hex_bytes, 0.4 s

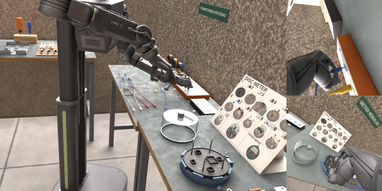R 101 379 995, 0 100 0, 100 0 1, 12, tips 14 22 91, 14 57 92, 5 37 62, -8 34 55, -18 33 50. L 371 668 1716, 63 46 63, -75 15 64, 2, tips 14 -26 90, 16 -45 92, 5 -38 52, -8 -36 47, -19 -35 43. Base. Camera 731, 3 40 91, 100 -8 0

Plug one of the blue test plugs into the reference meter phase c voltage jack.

7FB7FC800800800800DAA80080080080080080080080080080080080080080080089081F84687A8CD6B7FFF81578078482786F779800800800800800800800800800800800800
